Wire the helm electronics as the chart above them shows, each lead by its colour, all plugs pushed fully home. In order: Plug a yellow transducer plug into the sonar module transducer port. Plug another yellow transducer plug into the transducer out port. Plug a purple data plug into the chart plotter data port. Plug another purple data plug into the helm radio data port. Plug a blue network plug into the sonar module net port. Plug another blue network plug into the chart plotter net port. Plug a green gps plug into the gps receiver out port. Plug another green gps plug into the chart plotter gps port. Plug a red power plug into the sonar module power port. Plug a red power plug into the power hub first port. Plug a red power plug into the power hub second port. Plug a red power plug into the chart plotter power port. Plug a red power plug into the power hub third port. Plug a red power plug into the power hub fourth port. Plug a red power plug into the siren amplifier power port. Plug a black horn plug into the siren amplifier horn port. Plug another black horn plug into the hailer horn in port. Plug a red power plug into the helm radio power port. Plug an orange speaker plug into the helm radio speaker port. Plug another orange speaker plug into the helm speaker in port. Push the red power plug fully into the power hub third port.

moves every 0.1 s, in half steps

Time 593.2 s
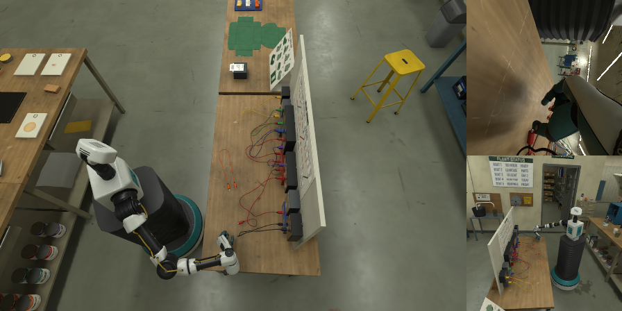C562 R476879317536565567412500547019t515523624i515570626m507543574r490540566l479539560e405826274

R497482500
hold
hold
R497496503
hold
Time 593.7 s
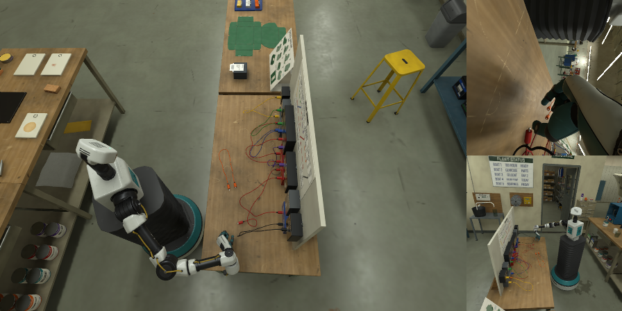C562 R476878317536564567412500547019t515523624i515570626m507543574r490540566l479539560e405825273

R500496503498502501500
R506494508489514509500
R511492514477528519500
R516490520468542523500
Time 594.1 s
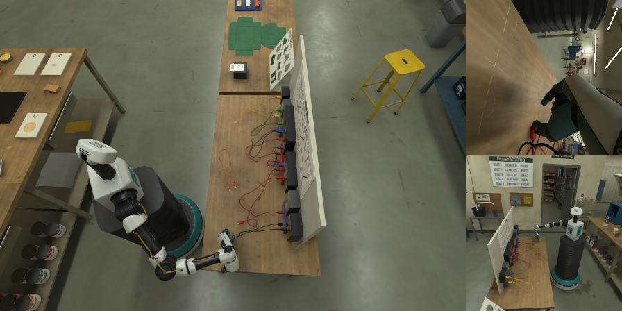C562 R478878318538574556419498558019t515523624i515570626m507543574r490540566l479539560e404824272

R519490521463550524500
R518490522465554523500
R518490522466558522500
R515490522469560519500
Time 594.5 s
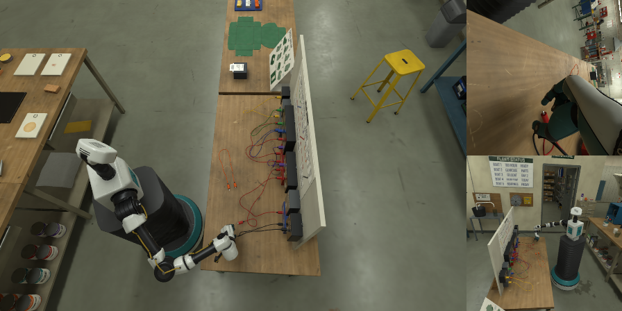C562 R482877321539590521446505584019t515523624i515570626m507543574r490540566l479539560e403823270

R513490520471562515500
R509490518473564511500
R508490517477566506500
R505490516480566503500
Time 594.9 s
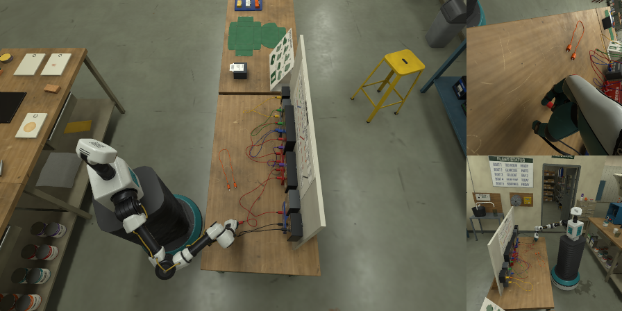C562 R484876323534593488486518597019t515523624i515570626m507543574r490540566l479539560e402829273

R503490513483568501500
R502490512488568497500
R499488508489570493500
R498488507491570492500
